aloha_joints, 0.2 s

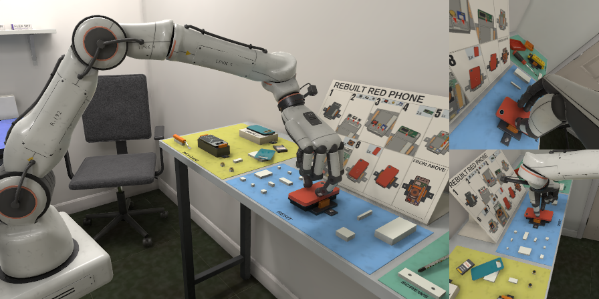R joints 25 28 79 -62 81 65, 602 -385 56, -2 1 -100, -18 -98 0, 24, tips 21 44 177, 34 89 178, 9 89 178, -14 57 94, -30 55 85. Torso joints 369. Camera -74 -772 433, 64 68 -35, 72 -69 -2
[0.429, 0.488, 1.384, -1.083, 1.418, 1.141, 0.18, 0.021, 0.044, 0.177, 0.034, 0.089, 0.178, 0.009, 0.089, 0.178, -0.014, 0.057, 0.094, -0.030, 0.055, 0.085, 0.369]

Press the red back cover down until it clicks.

[0.429, 0.496, 1.401, -1.083, 1.400, 1.161, 0.18, 0.021, 0.043, 0.177, 0.034, 0.089, 0.178, 0.009, 0.089, 0.178, -0.014, 0.057, 0.093, -0.030, 0.055, 0.084, 0.369]
